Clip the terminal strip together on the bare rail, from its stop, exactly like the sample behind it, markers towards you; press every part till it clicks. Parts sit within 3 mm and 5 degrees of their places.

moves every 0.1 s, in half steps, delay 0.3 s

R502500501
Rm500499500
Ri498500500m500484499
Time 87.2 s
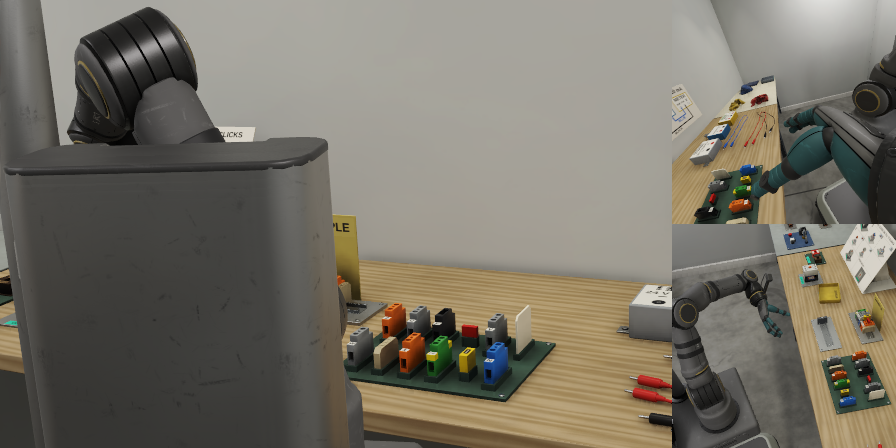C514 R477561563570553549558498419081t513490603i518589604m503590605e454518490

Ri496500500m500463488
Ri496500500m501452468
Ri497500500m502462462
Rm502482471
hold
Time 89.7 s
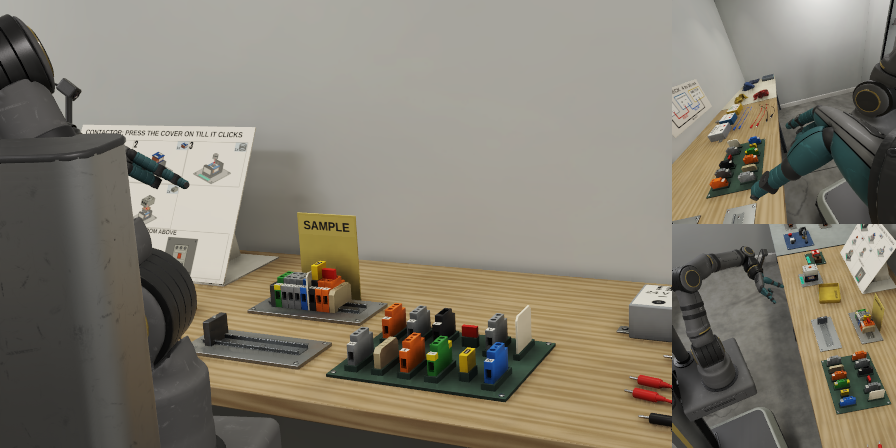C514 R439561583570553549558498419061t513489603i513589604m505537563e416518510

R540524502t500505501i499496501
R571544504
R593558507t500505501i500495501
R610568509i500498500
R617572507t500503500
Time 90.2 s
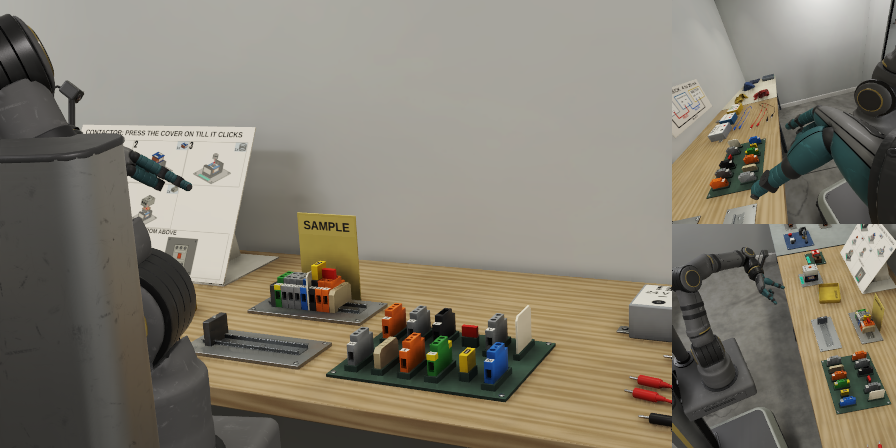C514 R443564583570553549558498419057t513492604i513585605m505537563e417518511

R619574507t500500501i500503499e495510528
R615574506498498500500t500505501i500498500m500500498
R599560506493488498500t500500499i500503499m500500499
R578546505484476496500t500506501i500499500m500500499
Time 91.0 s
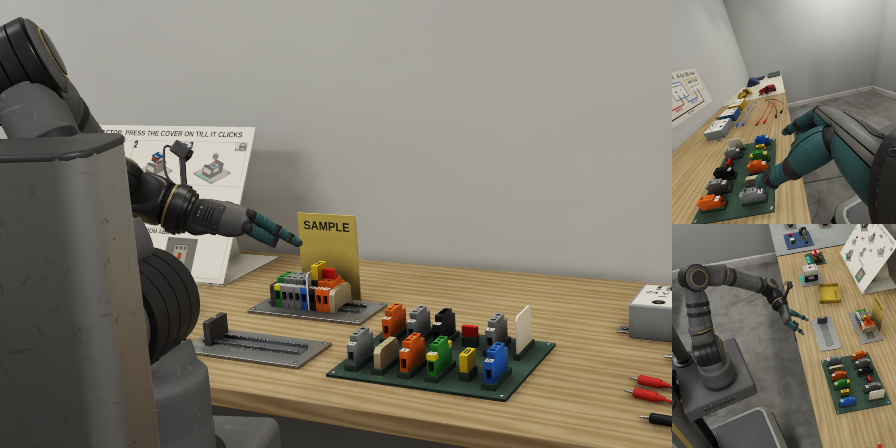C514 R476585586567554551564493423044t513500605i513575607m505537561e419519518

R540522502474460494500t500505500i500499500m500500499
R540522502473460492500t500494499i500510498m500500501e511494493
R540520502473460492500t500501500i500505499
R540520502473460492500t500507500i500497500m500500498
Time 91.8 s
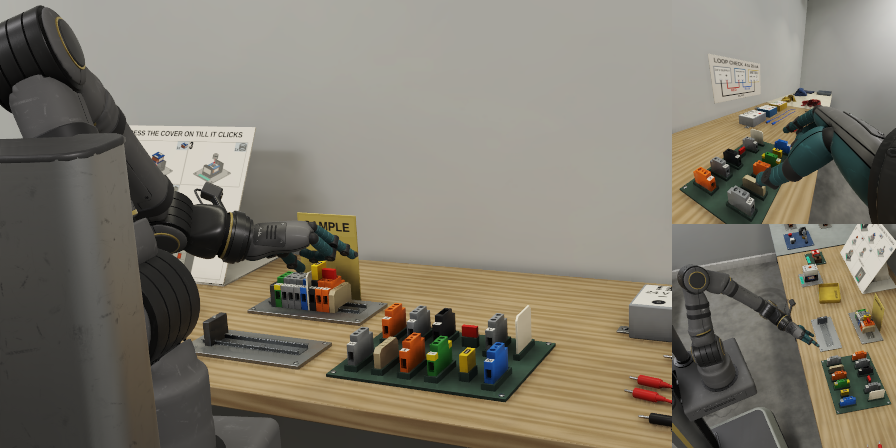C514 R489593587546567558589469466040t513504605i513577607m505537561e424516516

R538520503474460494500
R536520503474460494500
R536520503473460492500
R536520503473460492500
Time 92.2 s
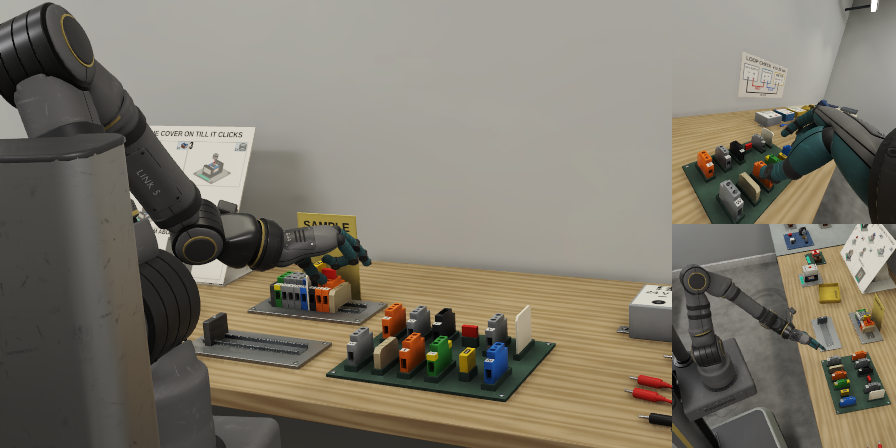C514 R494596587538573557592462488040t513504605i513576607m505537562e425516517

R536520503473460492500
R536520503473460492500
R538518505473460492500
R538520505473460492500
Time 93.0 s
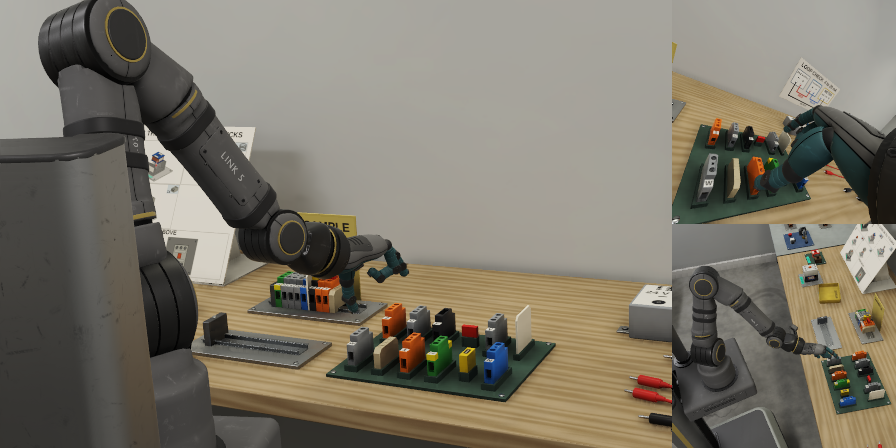C514 R507604588520588544580460545050t513497604i513582605m505537563e441515521

R541524506473460492500
R543526506474460494500
R547532507476464494500
R550540504478468495500
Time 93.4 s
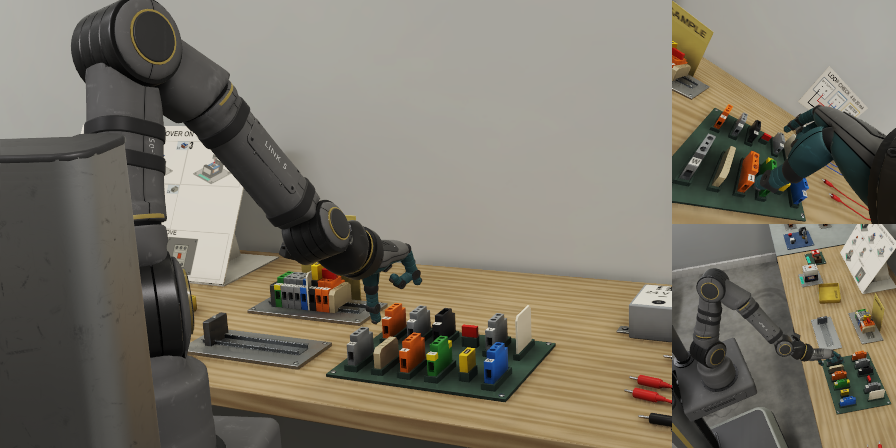C514 R513608589515593534565465567050t513497604i513582605m505537563e448516525

R548546502
R540548502
R525536502498496499500
R513522501e506520525
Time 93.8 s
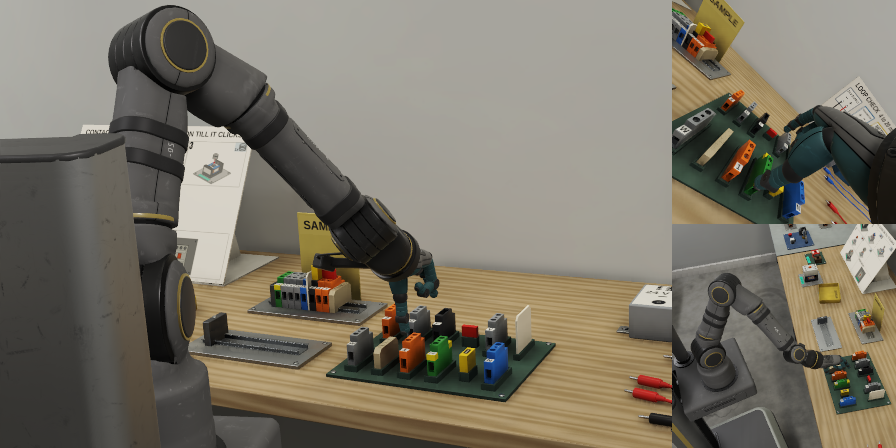C514 R519613589512596525550472582050t513497604i513582605m505537563e453520530

R504508501e499510513
hold
hold
hold
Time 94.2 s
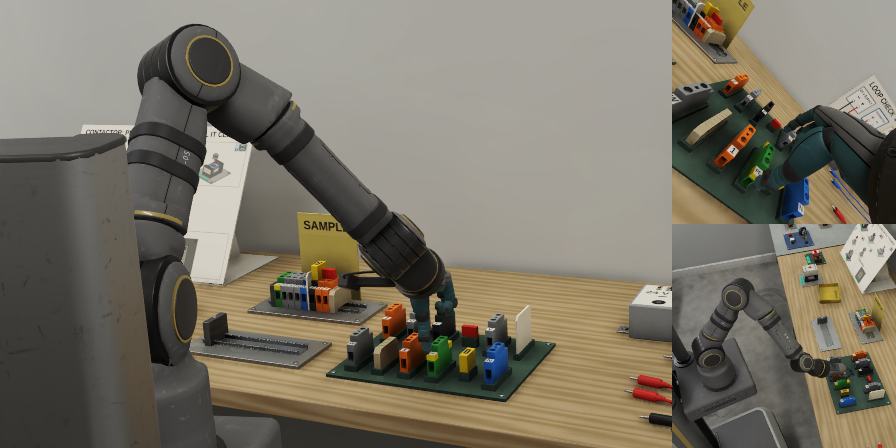C514 R525620590512597522546475585050t513497604i513582605m505537563e458525538

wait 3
R500514498
R498528499
R497540497
R500540498t500503500i500497500
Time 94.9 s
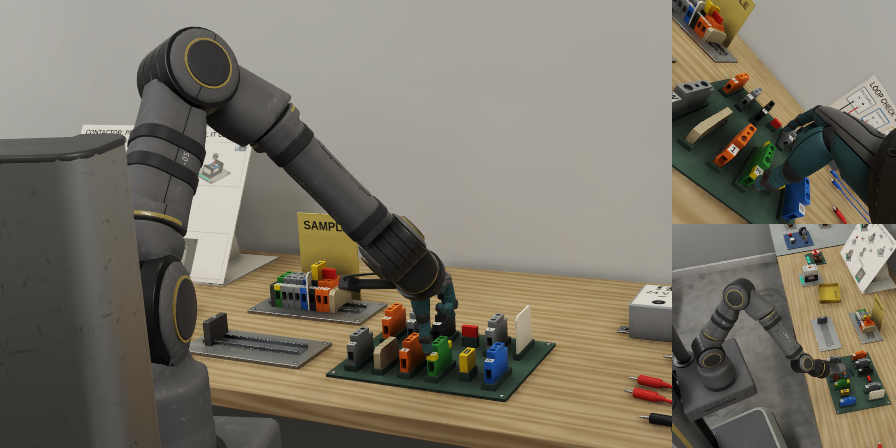C514 R525620590512597522546475585050t513497604i513582605m505537563e457526538

R500532498t500506500i500495500
R502522500
Rt500505500i500495500
R500506500t500505500i500495500
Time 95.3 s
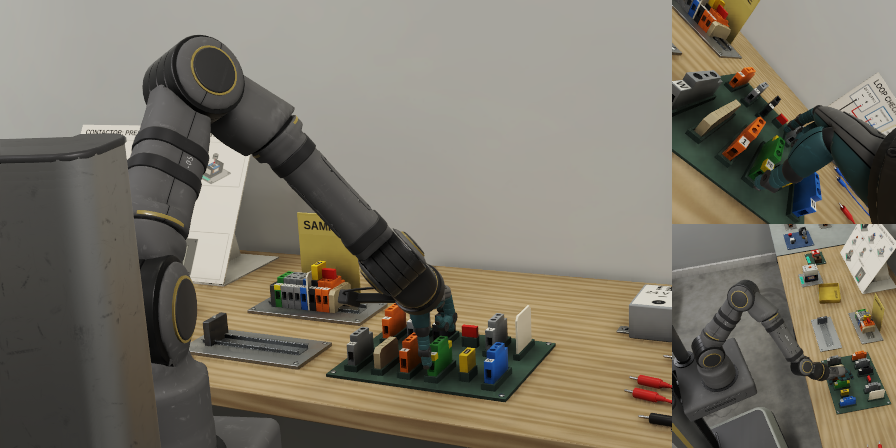C514 R524626589512597522546475585047t513498604i513580605m505537563e459529542

Rt500505500i500495500
Rt499500500i499500500
Rt500507500i500493500m500500499
R500496502t501514500i501485500m500500497
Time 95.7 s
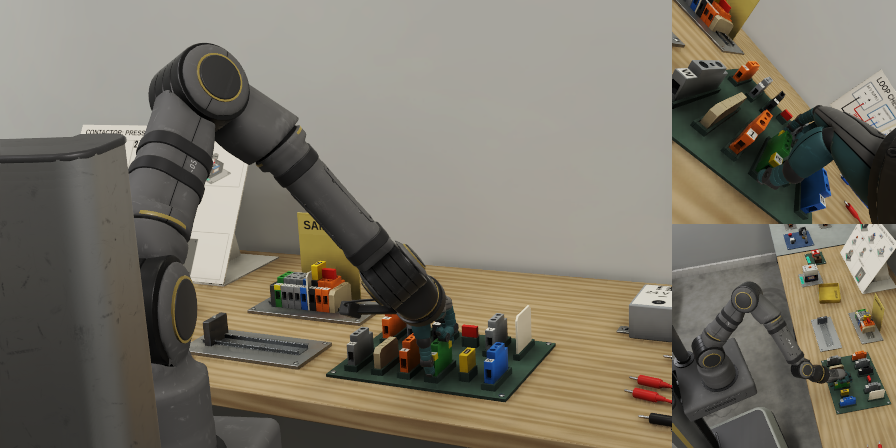C514 R524628589512597522546475585039t513504604i513575605m505537563e459530543

R500478500t502520499i502479499
R500452502t501519499m500500497
R495418503500500502500t501521498i501481498m500500497
R482398511
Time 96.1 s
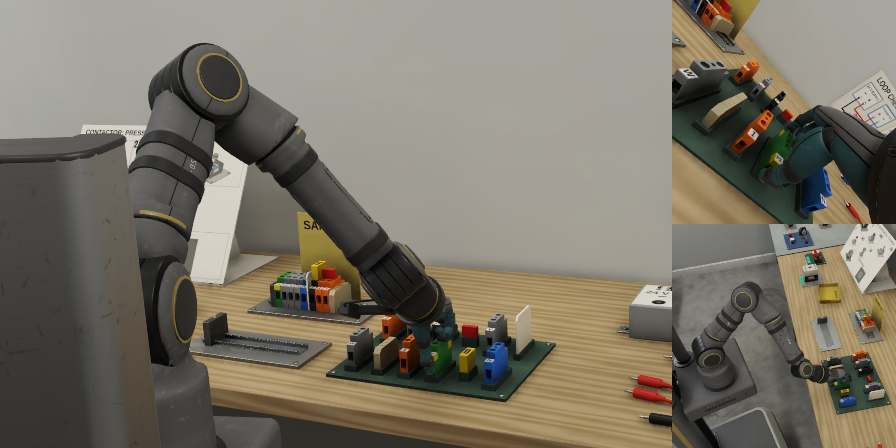C514 R524627589512597522546475585037t513505605i513572606m505537560e459530543

R450414529m500500497e458446432
R416446550498500500500e451462453
R391484565e446482481
R380508572499500502500m500500498e445494502
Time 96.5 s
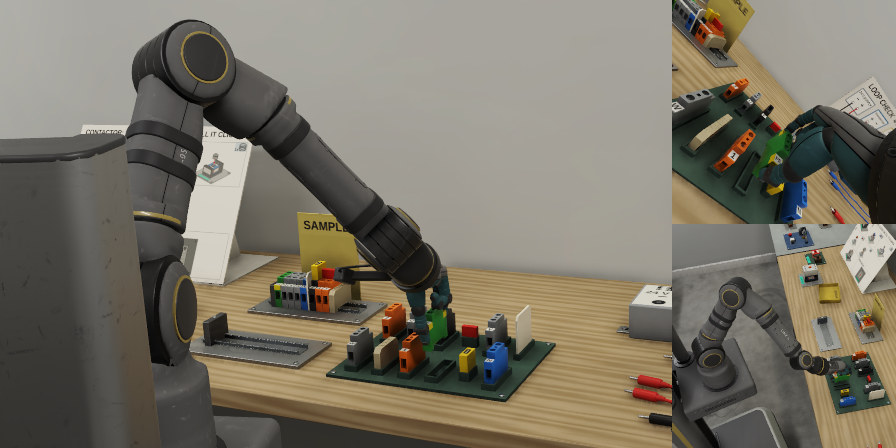C514 R521613591512597522546475585036t513506605i513572606m505537557e455521532

R378520572499500502500e438506518
R378524572e430514526
R378522571499500502500m500501498e423522528
R378522571499500502500
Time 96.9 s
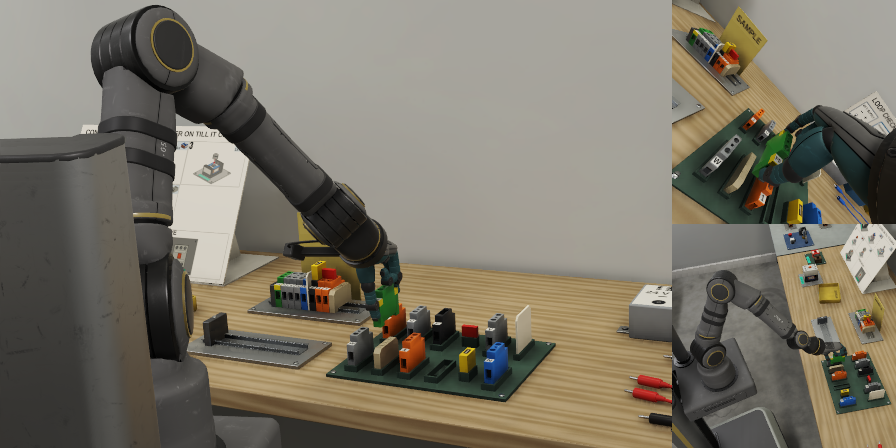C514 R505612601511597522546476585036t513506605i513572606m505537555e448519529

R378522572
R376522573499500502500
R378522572
R378522572
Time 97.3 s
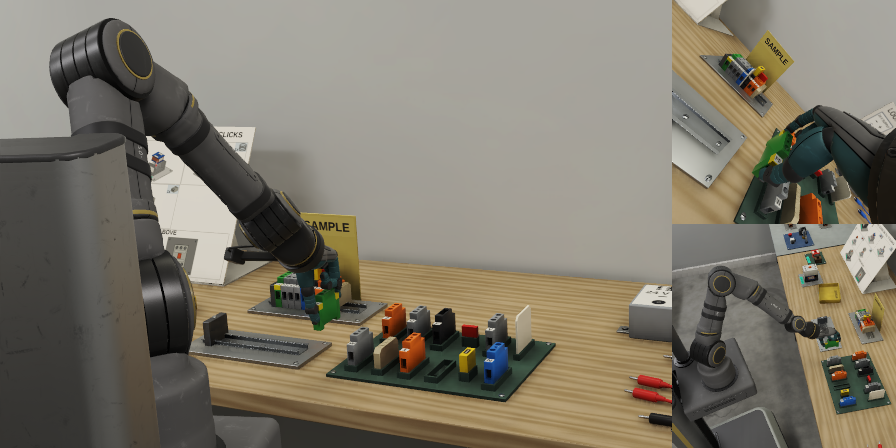C514 R482616614510597520547477585037t513506605i513572606m505538553e432523535

R380522572
R385522567
R407522555
R434522540
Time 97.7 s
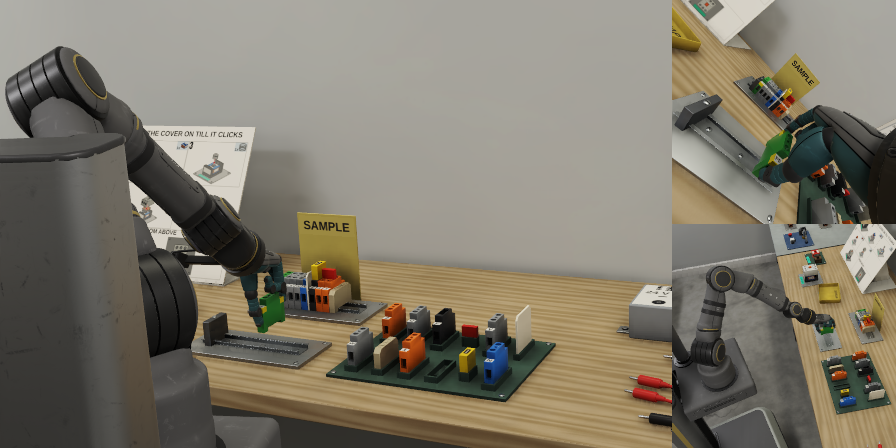C514 R461620626509598520547478585037t513506605i513572606m505538553e419531539

R464518522
R486512510
hold
hold
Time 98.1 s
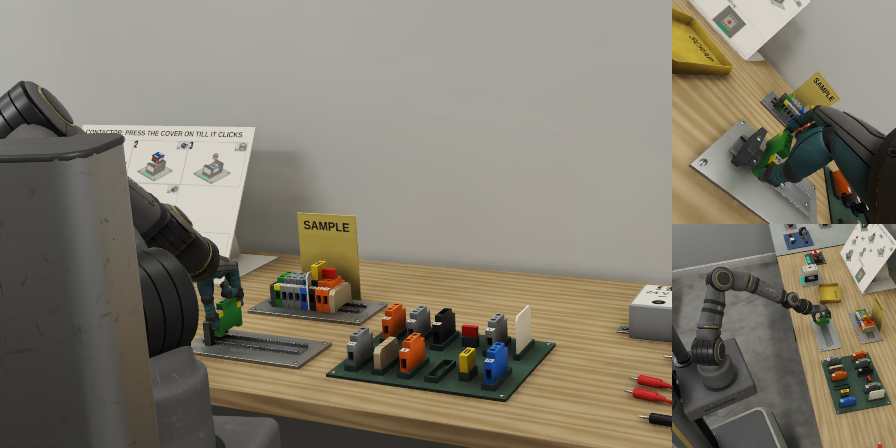C514 R448623633509598520547478585037t513506605i513572606m505538553e412537540

hold
hold
hold
hold
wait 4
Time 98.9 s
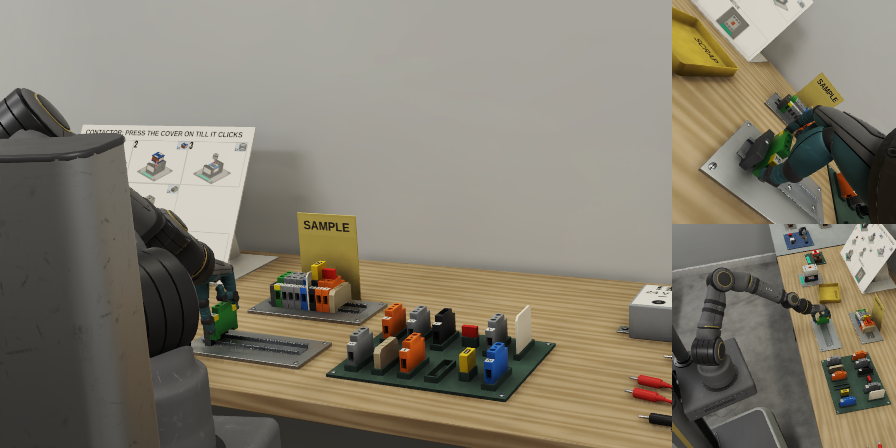C514 R447625634509598520547478585037t513506605i513572606m505538553e410539541

R504498499
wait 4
R502506501495500505500
R501508504494498508500
R501510504494498510500
R499510504
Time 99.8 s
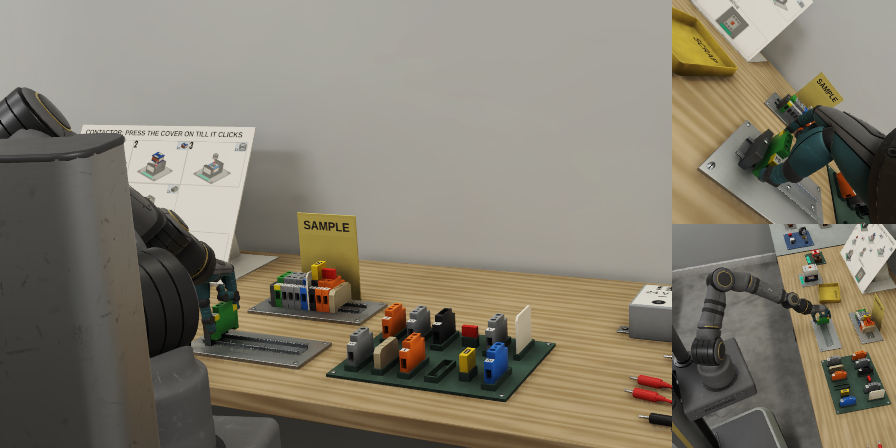C514 R447624634509598520547478585037t513506605i513572606m505538553e411539541

R495508503
R493506504
hold
hold
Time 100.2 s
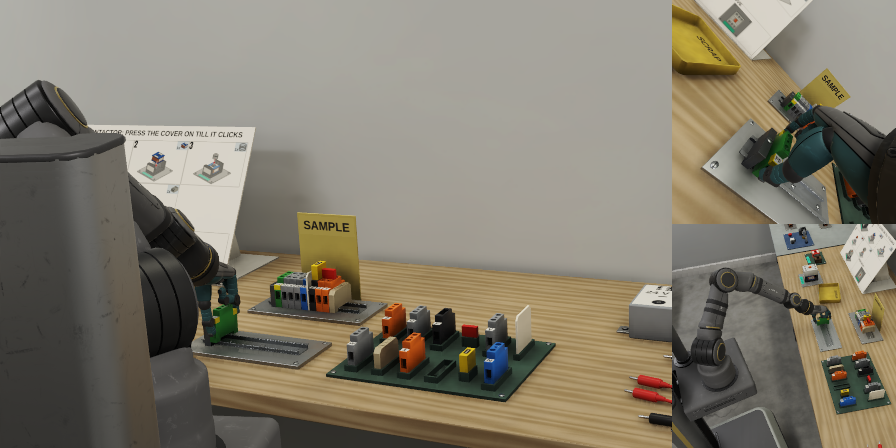C514 R447626634505598517547483586037t513506605i513572606m505538553e415538543

hold
R498506500t503525496i502476496
R498512500t504539490i504463490
R496518501t505546485i505457485
R496522501t506547484i507456484
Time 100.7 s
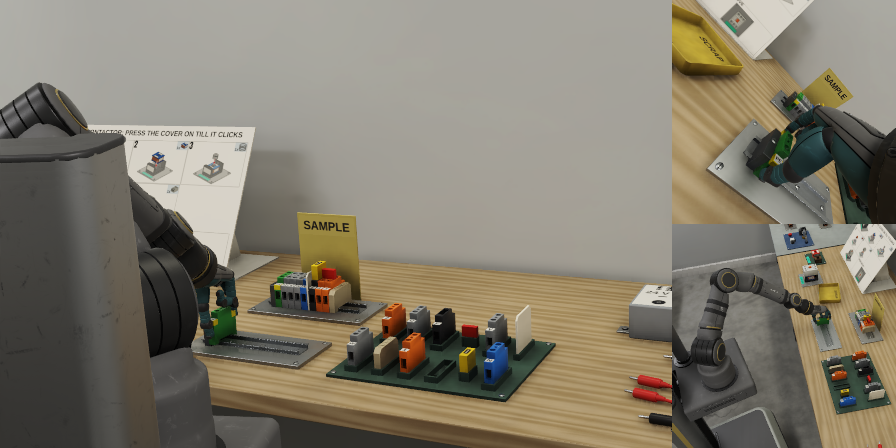C514 R446627635505598517547483586036t512506605i512572606m505538553e415538543

R496528501i506455484
R494532501
hold
hold
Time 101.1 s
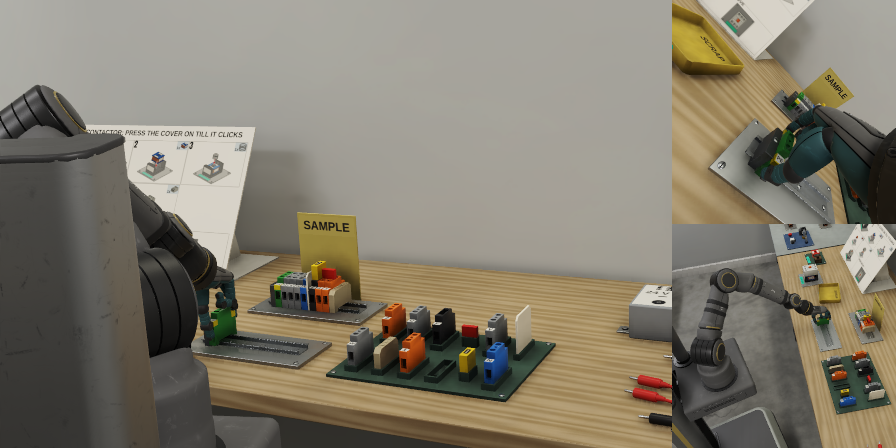C514 R446628635505598518547482586035t511508604i511572605m505538553e414539544

hold
R500514506
R501504506t504534491i503463491
R501500506t501512499i501487500
Rt501500500i500501500
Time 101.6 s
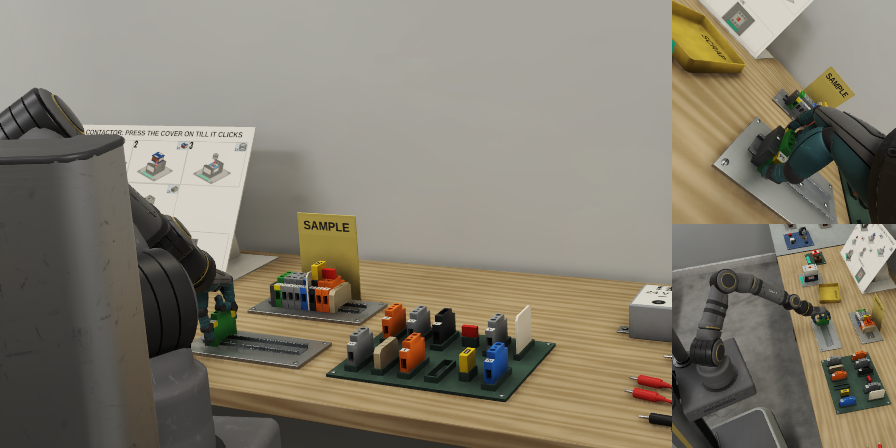C514 R446629634505598517548483586034t511510604i513574605m505538553e414540544

R503500503t501500500i502502500
Rt501500500i501503500
Rt501500500i501503500
R502496501t501496500i500506500m500500502
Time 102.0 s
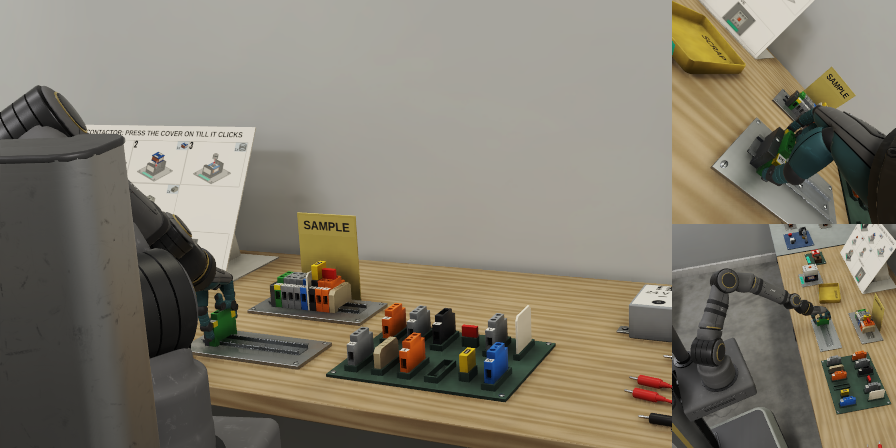C514 R446628635504598517547483586037t510506604i512574605m505538553e414539544

R502478500t502489500i500510500m500499505
R502452500t503488499i500508500m500498506
R510420498t502493500i500502500m500499506
R524398496501500498500t501499500i500497500m500500505
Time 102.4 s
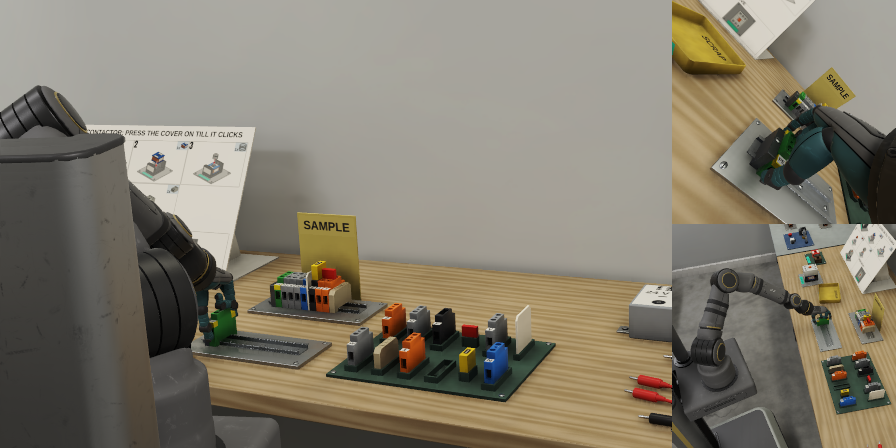C514 R446628635505598517547483587043t510503604i513579605m505538554e414539543

R559410489503500495500t500502501i500496501
R595440484t500503501i500498500
R625476478503502495500
R639498477505502495500
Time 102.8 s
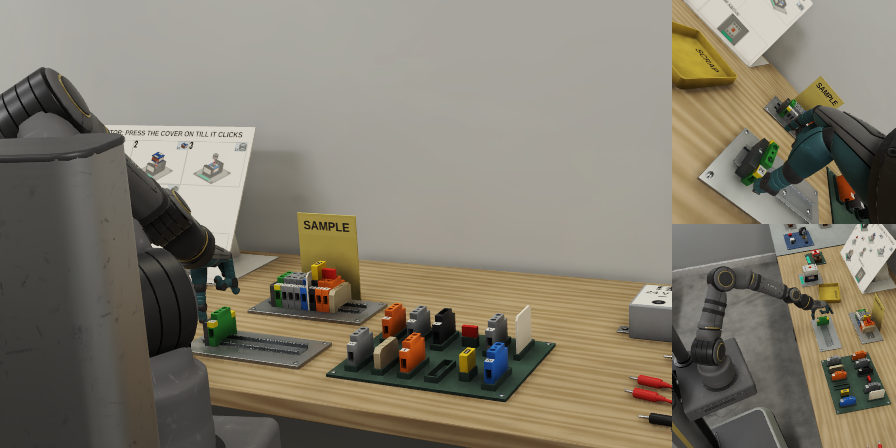C514 R448615635505598518547482586052t513495604i512583605m505536561e419530538

R641510476505502495500
R641514476505500495500
R641514476505500495500
R642514474505500495500
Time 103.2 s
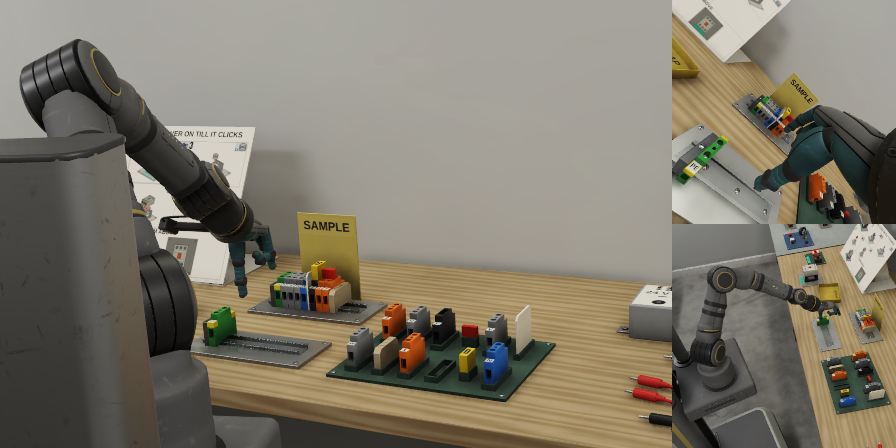C514 R467610631508598520547479586049t513497605i513581605m505537562e431526539

R640514474505500497500e593506507
R640514474505500497500e596512504
R638516475503500497500
R632520476
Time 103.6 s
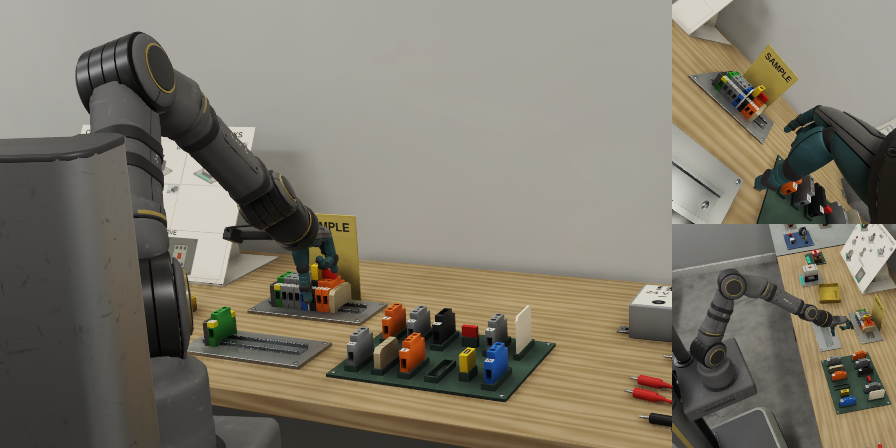C514 R491613628512597522546475585049t513497605i513581605m505537562e447526540

R605524481
R571530486
R535526493
R516518498
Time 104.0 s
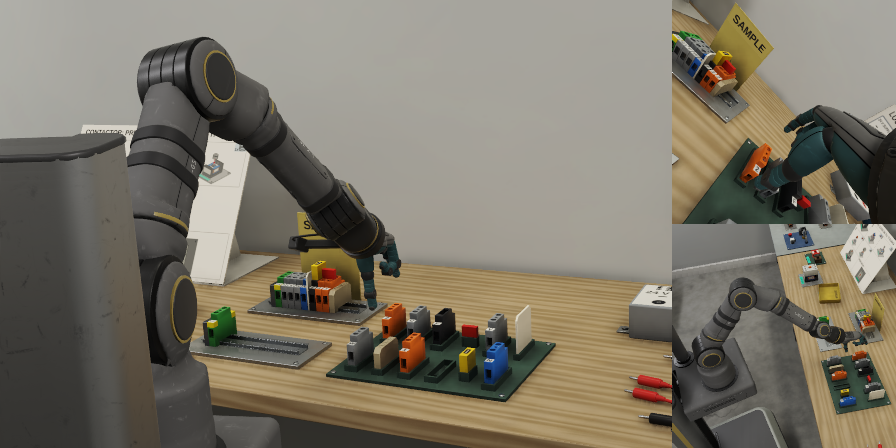C514 R511615625513596524545473585049t513497605i513581605m505537562e459528541

hold
hold
hold
R500514500
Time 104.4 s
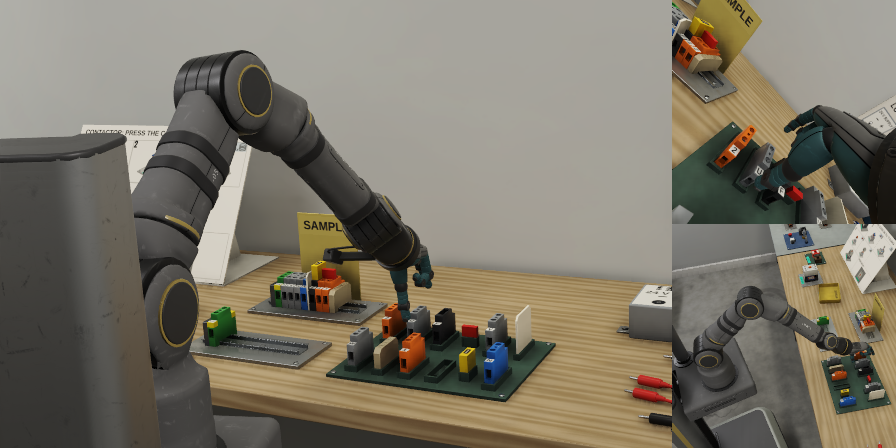C514 R520620623513596524546473585049t513497605i513581605m505537562e466532542

R500528500
R500540500
R498540500t500502500i500497500
R500530500t500504500i500495500
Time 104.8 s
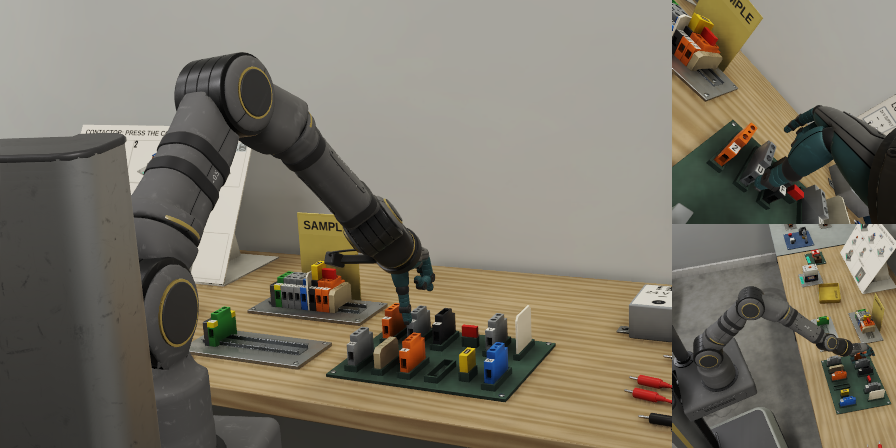C514 R520622623513596524546473585049t513497605i513581605m505537562e466533543

R500520500i500495500
Rt500503500i500495500
Rt500503500i500495500
R500500500t500503500i500495500
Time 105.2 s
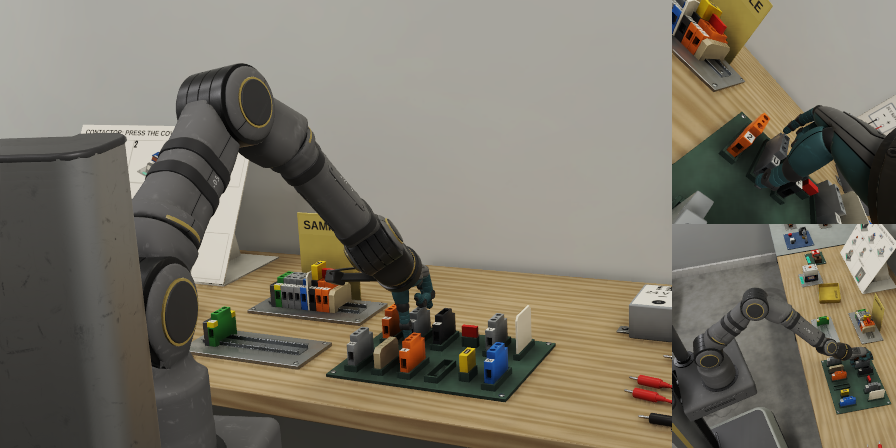C514 R520627623513596524546473585044t513500605i513577605m505537562e466536546

Rt500503500i500499500
Rt500503500
R500496500t500505500i500493500
R500480500t500512500i501484499m500500497
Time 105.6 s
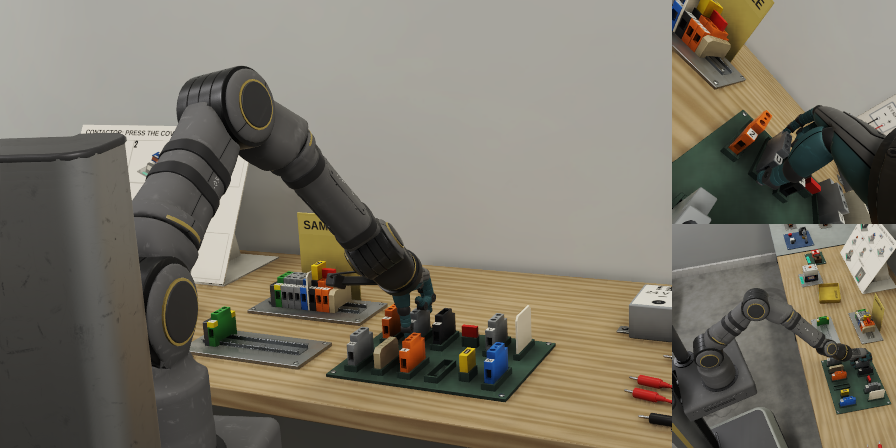C514 R520628623513596524546473585040t513503605i513574605m505537562e466536546

R500458500t501518499i502478498
R496426501i502481498
R486404502t501521498i501480497m500500497
R452414506
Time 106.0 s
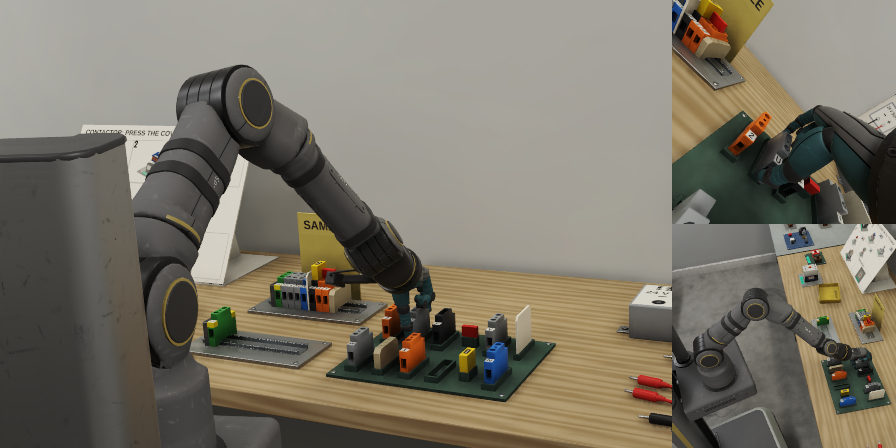C514 R520627623513596524546473585038t513504605i513571605m505537561e466536546

R416442511498500500500m500500497
R385480517i502481498m500500497
R373506520499500502500
R371520519499500502500
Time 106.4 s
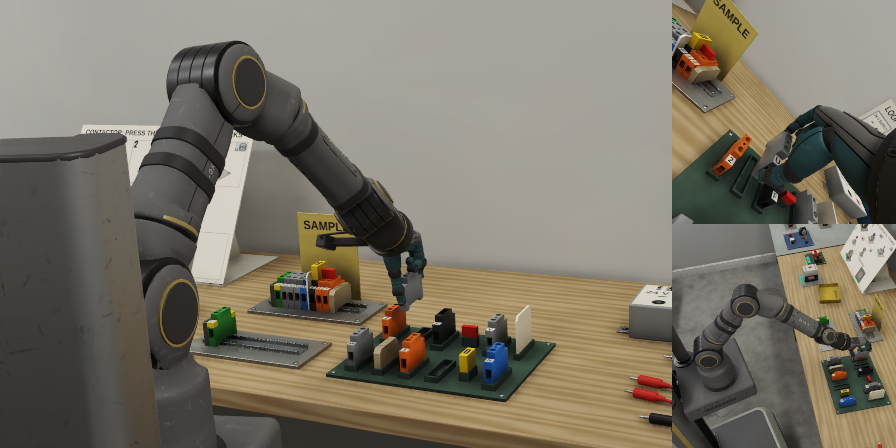C514 R513612624513596524546473585037t513504605i512570605m505537557e462527538

R371524519499500502500m500500498
R371526519
R369526519498500500500
R369526519498500500500
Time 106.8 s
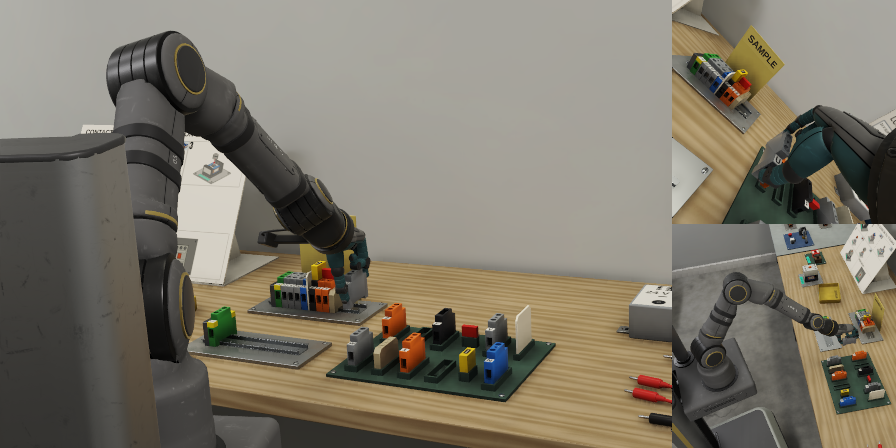C514 R495613626512597523546474585037t513504605i512571605m505537555e449526540

R369526519499500502500
R373526520
R379526519
R403526515
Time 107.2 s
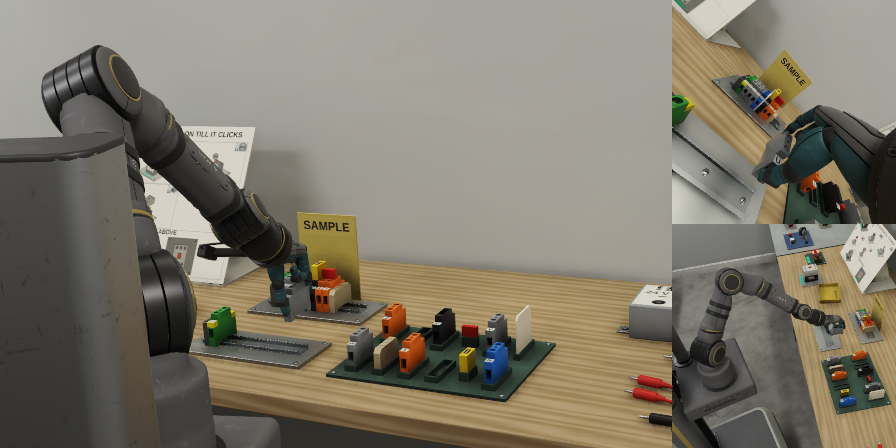C514 R470618630511597522546475585037t513504604i512571605m505537553e426530542

R430524510
R462520506
R484514502
hold
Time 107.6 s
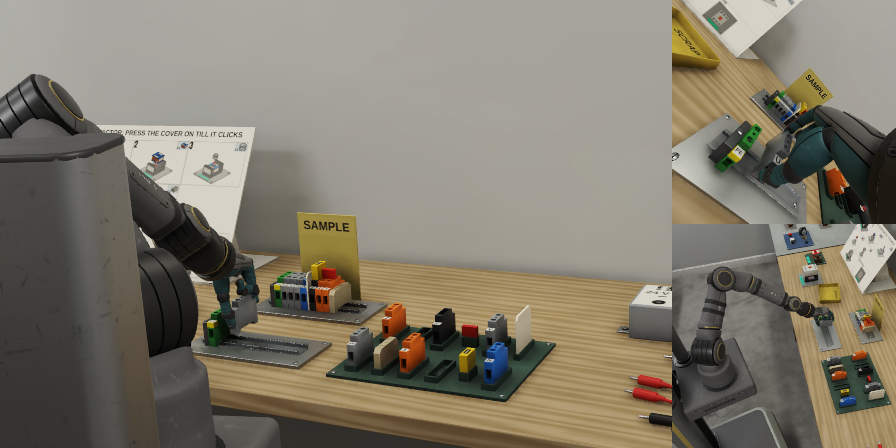C514 R452623632511597522547476585037t513504605i512571605m505537553e412537541

hold
hold
hold
hold
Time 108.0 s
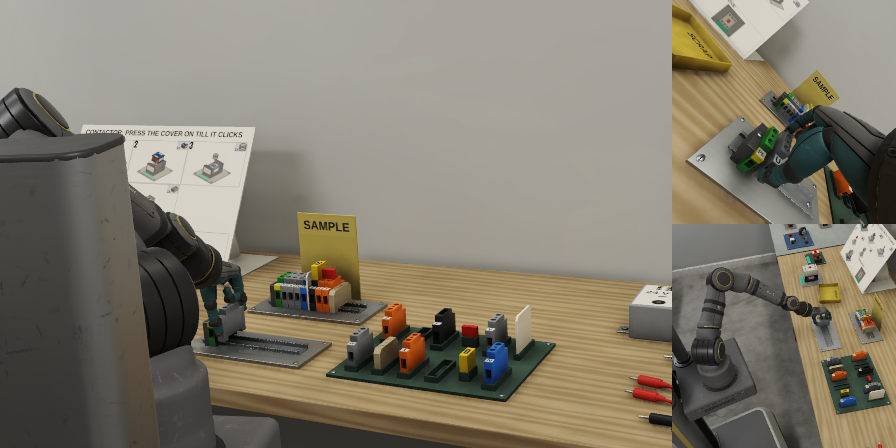C514 R450625632511597522546476585037t513504604i512571605m505537553e410539541

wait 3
R502504501495498505500
R501506504493498512500
R500508506
R497508505
R495508503499498502500
R493506504
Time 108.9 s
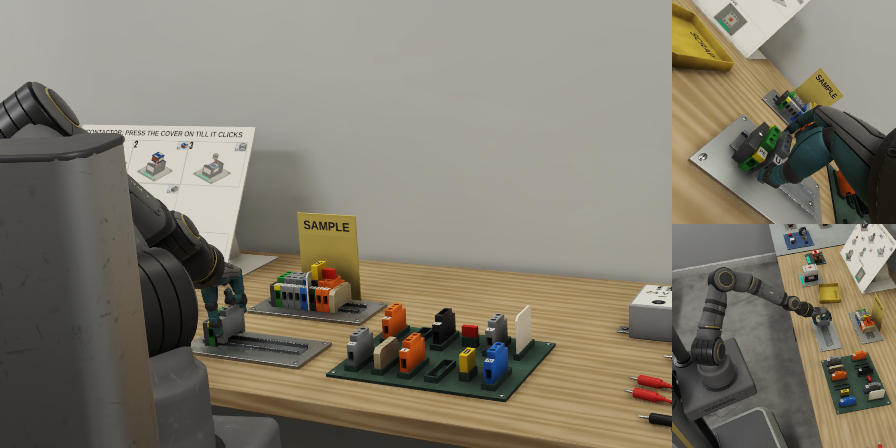C514 R450626633506598519547480586037t513504604i512571605m505537553e415537542

hold
hold
hold
R498506500t502531495i504468493m500501500
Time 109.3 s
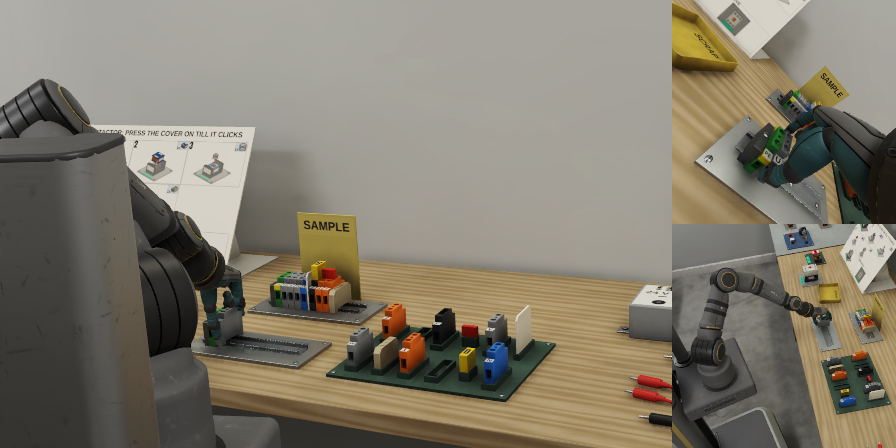C514 R449627634505598519546481587037t512505604i512571605m505537553e415537543

R498512500t504545488i506456484
R496518501t504546487i506456483
R496522501t505547485i506455482
R494528501
R494532501
hold
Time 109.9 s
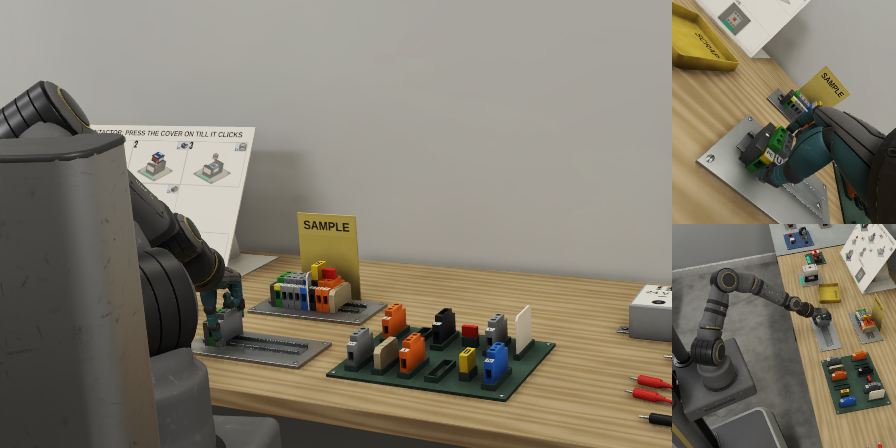C514 R449628633505598519547481586036t511505605i512570605m505538553e415538544

hold
hold
R499514504
R501504504t504534492i504463490
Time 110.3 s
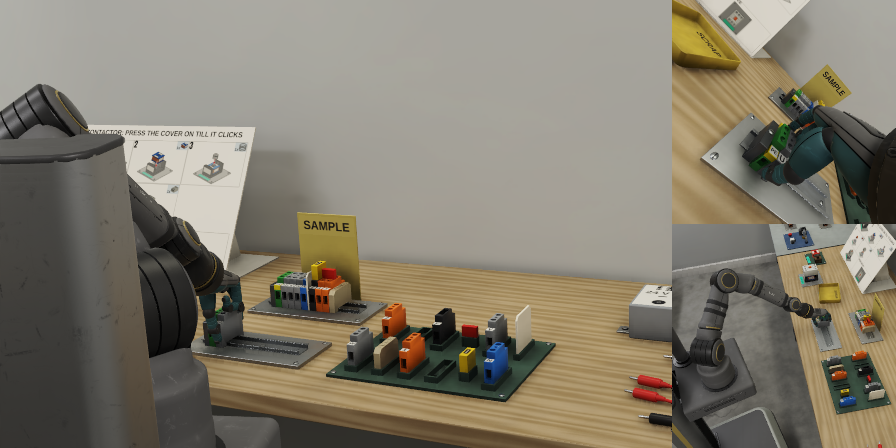C514 R449629633505598519547481586035t510508604i512572605m505538553e415539544

R501502504t501512499i501487499
R501500504t500499500i500501500
Ri502502500
R500500502502500500500t501499500i501502500
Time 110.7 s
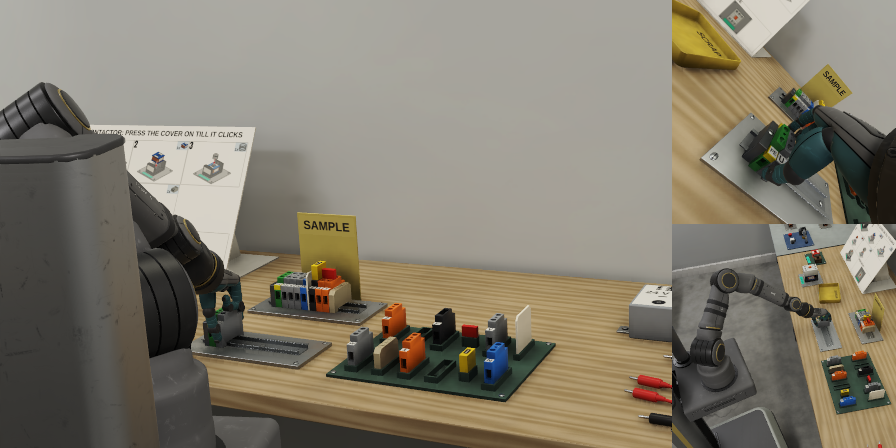C514 R448628633505598518547482587035t510507604i511572605m505538553e415538544

Rt501499500i501502500
R502494501t501496500i500505500m500500501
R502476501t502490500i500510501m500498504
R504452499t502491500m500500506
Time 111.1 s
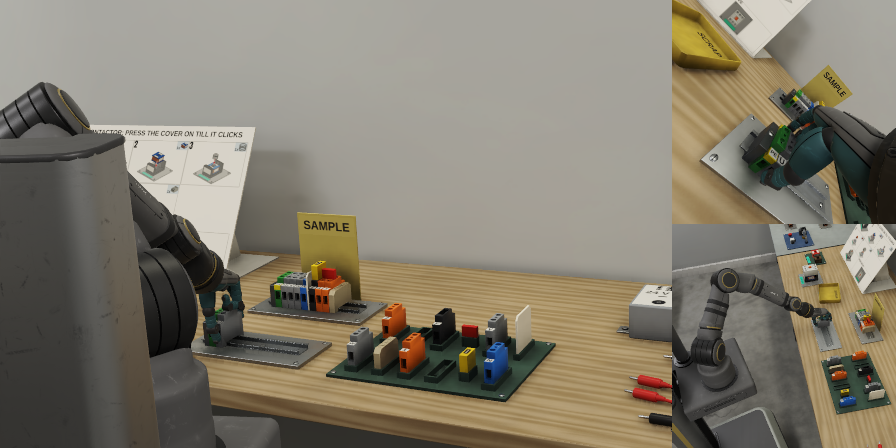C514 R448628634505598518546481587040t510504604i512574605m505538553e415538544

R510418498t502495500i501503500m500500505
R525398492t501500500i500498500m500500505
R558408485501500498500t501502501i500497500
R597438475m500499503
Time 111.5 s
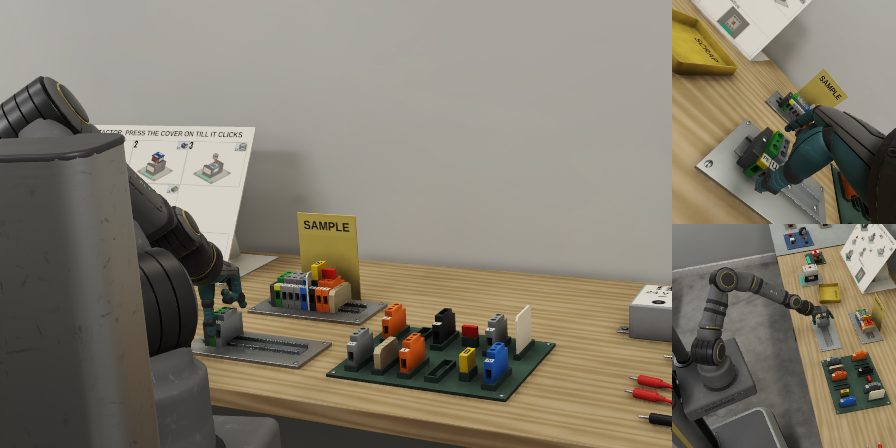C514 R449622634505598519547481586054t512495604i512584605m505537558e416534541

R626474468503502495500
R638496465t500501500m500500501
R639506462503500495500
R641510462
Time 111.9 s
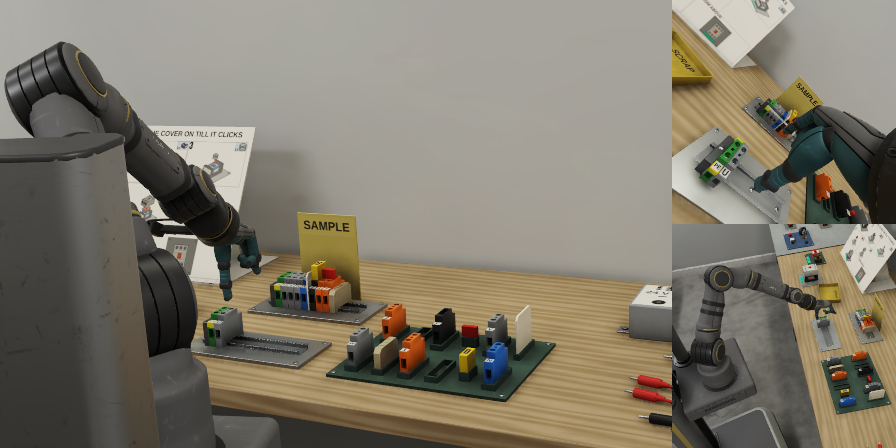C514 R462610630506598520546480586048t513496605i512578607m505536562e426525536

R641510462503500497500e600492497
R641510462503502497500e598498496
R641510462503502495500
R641510462
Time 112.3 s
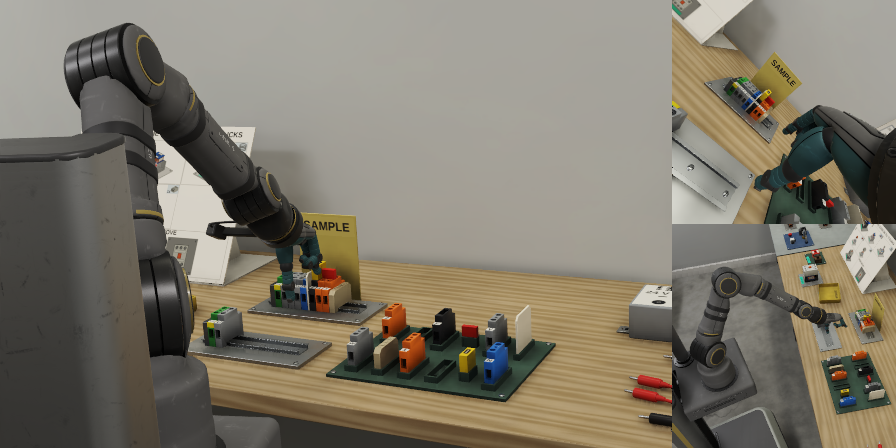C514 R485611624509597521546477586048t513497605i512578607m505536562e443522536

R643512461503500495500
R643510461
R643510461503502497500
R643510461e603534467
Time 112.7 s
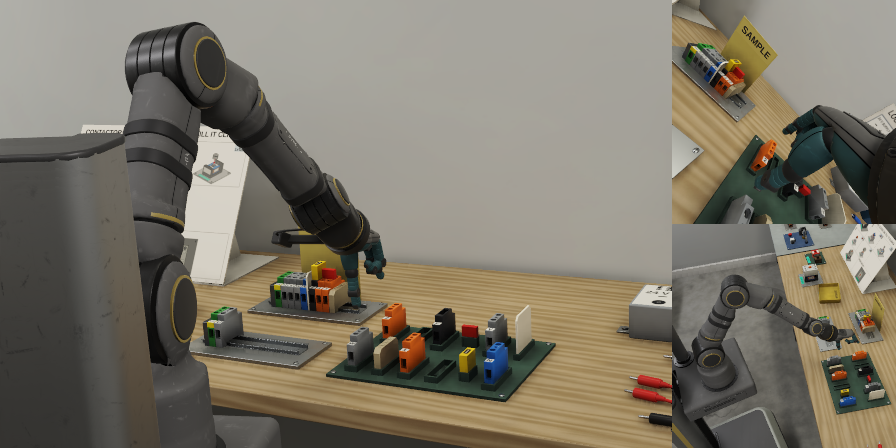C514 R508613619511597522546475585048t513497605i512578607m505536562e460524535

R639514462e607542458
R631516464e605550450
R606522469501500498500e585548460
R575526477
